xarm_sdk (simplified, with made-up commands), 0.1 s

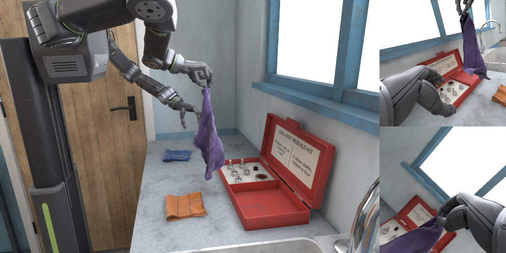R 480 -71 399, 46 7 -88, 87 13 47, 0, tips 14 38 102, 19 49 104, 5 48 104, -9 36 47, -18 35 43. L 441 109 218, 11 -56 -82, -88 33 -35, 56, tips 13 -5 104, 17 -74 105, 3 -74 105, -11 -74 102, -23 -74 91. Base. Camera 348 -926 514, 8 96 -28, 99 -9 -5
right.set_servo_cartesian([480.5, -70.6, 399.1, 152.1, 0.0, 98.5])
right.set_gripper_position(0)
right.move_thumb(14.2, 37.6, 101.7)
right.move_index(19.1, 48.5, 104.4)
right.move_middle(5.3, 47.6, 104.0)
right.move_ring(-8.5, 35.9, 46.9)
right.move_little(-18.2, 34.8, 43.1)
left.set_servo_cartesian([440.8, 109.0, 218.0, -157.2, -26.9, -121.6])
left.set_gripper_position(588)
left.move_thumb(12.7, -5.4, 104.4)
left.move_index(17.3, -73.8, 105.2)
left.move_middle(3.0, -73.8, 105.3)
left.move_ring(-10.5, -74.4, 102.4)
left.move_little(-23.1, -74.1, 91.4)
base.move(0.0, 0.0, 0.0)

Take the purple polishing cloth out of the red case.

right.set_servo_cartesian([480.4, -70.9, 399.1, 152.1, 0.0, 98.6])
right.move_thumb(14.9, 49.6, 96.1)
right.move_index(17.9, 40.6, 101.4)
right.move_middle(4.9, 40.5, 100.5)
right.move_ring(-8.7, 36.1, 46.5)
right.move_little(-17.6, 33.9, 43.9)
left.set_servo_cartesian([453.5, 99.3, 229.2, -160.7, -36.4, -119.3])
left.set_gripper_position(586)
left.move_index(17.3, -74.0, 105.2)
left.move_middle(3.0, -73.6, 105.3)
left.move_ring(-10.6, -74.3, 102.4)
base.move(0.1, -0.1, 0.0)
